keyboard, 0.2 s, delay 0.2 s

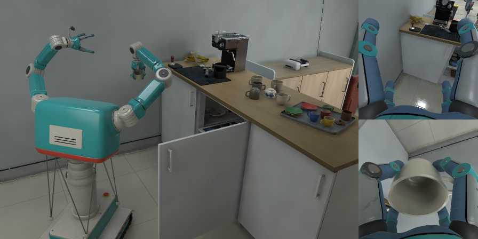R -252 647 2017, 0 93 37, -77 -24 60, 57, tips 0 -35 123, 35 0 123, 0 35 123, -36 0 123. L -576 447 2040, 68 14 72, 54 -75 -37, 126, tips 0 73 123, 73 0 123, 0 -73 123, -73 0 123. Base. Camera 1618, 1 43 90, 100 -3 0

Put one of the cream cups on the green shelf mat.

R> w1 x15 L> w1 B 36 3 -5.5
